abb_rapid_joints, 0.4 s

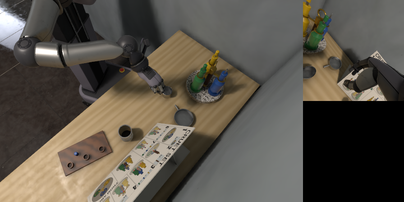R joints 90 81 86 113 52 63 -115, 516 -328 202, 9 -1 -100, 92 -38 8, 23, tips 13 22 104, 20 57 105, 5 57 105, -8 34 55. Torso joints 837. Base. Camera 614 -680 873, -13 40 -91, 95 32 0
MoveAbsJ [89.8,80.7,86.4,112.7,51.9,63.4,-114.8], vmax, fine, tool0;
g_MoveTo 22.8;
Set_thumb [12.9,21.5,104.4];
Set_index [20.0,56.8,105.2];
Set_middle [5.0,57.1,105.0];
Set_ring [-8.4,33.8,55.5];
Set_torso [837.4];
Set_base [0.0,0.0,0.0];

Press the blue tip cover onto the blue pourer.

MoveAbsJ [87.6,98.3,82.1,116.9,48.9,56.0,-114.9], vmax, fine, tool0;
g_MoveTo 25.4;
Set_thumb [12.8,20.2,104.4];
Set_index [20.0,58.4,104.9];
Set_middle [5.0,58.1,105.0];
Set_ring [-8.3,33.9,55.1];
Set_base [0.2,-0.1,0.0];
